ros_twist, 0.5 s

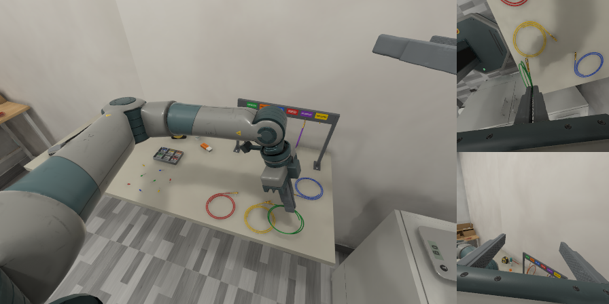R 558 -138 554, 73 68 -7, 67 -74 -12, 128. L 497 -36 147, -6 -36 -93, 99 -16 0, 4. Camera 135 25 655, 70 23 -68, 31 -95 0

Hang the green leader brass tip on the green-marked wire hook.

right_twist: {linear: {x: 0.000, y: 0.000, z: 0.000}, angular: {x: 0.00, y: 0.00, z: 0.00}}
right_gripper: {position: 0.128}
left_twist: {linear: {x: 0.082, y: 0.101, z: 0.024}, angular: {x: 0.37, y: -0.17, z: -0.80}}
left_gripper: {position: 0.006}
